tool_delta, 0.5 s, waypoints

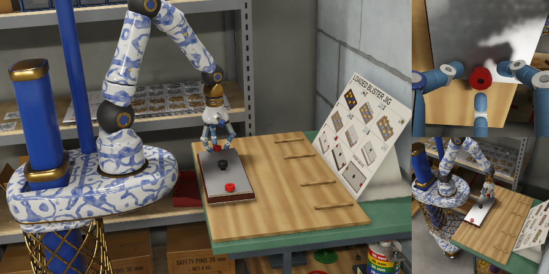R -7 696 1576, 0 100 0, -95 0 31, 47, tips 0 -32 147, 28 16 146, -27 16 147. Base. Camera 766, -3 39 92, 100 6 0

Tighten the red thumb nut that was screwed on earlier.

R500500504500500500463t500520497i483491497m519488496 B500500500
